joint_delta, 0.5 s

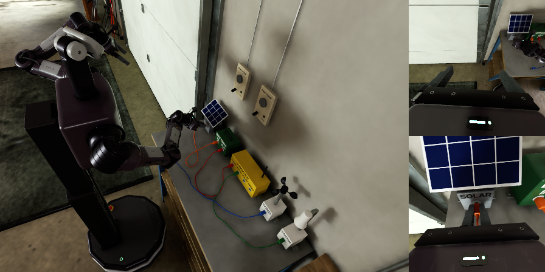R joints 47 -11 -85 53 18 -62 -111, 616 161 890, 81 0 -58, 0 -100 1, 13. L joints 87 142 -54 129 -74 30 -94, 271 504 1232, 63 -3 -77, -10 -99 -4, 110. Torso joints 794. Base. Camera 99 -764 1909, 34 60 -73, 90 -43 7

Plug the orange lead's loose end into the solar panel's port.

R510477516442483537507487 L497494498497502496501500 B500500500
